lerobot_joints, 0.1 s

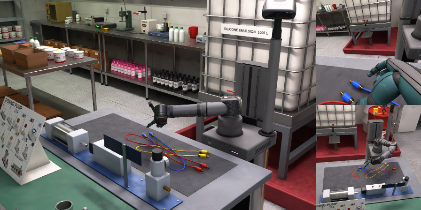R joints -39 73 -85 95 -154 -77 -17, 400 -239 962, 11 -76 -64, -96 9 -27, 42, tips 13 2 105, 13 76 105, 5 37 63. Torso joints 529. Base. Camera 1561 978 1696, -66 -67 -34, -71 70 -2
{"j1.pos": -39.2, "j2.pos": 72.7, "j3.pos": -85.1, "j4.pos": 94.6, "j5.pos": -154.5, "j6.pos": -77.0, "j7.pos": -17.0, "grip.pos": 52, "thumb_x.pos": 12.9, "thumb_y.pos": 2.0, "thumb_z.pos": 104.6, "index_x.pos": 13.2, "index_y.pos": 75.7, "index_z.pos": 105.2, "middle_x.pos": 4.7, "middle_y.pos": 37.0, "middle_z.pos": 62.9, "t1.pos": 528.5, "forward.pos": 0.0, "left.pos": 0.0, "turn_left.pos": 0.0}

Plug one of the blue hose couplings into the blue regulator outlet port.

{"j1.pos": -37.8, "j2.pos": 75.0, "j3.pos": -85.1, "j4.pos": 93.5, "j5.pos": -152.1, "j6.pos": -76.8, "j7.pos": -17.8, "grip.pos": 32, "thumb_x.pos": 12.9, "thumb_y.pos": 14.0, "thumb_z.pos": 104.6, "index_x.pos": 13.2, "index_y.pos": 62.7, "index_z.pos": 105.2, "middle_x.pos": 4.7, "middle_y.pos": 37.1, "middle_z.pos": 62.9, "t1.pos": 527.6, "forward.pos": 0.0, "left.pos": 0.0, "turn_left.pos": 0.0}
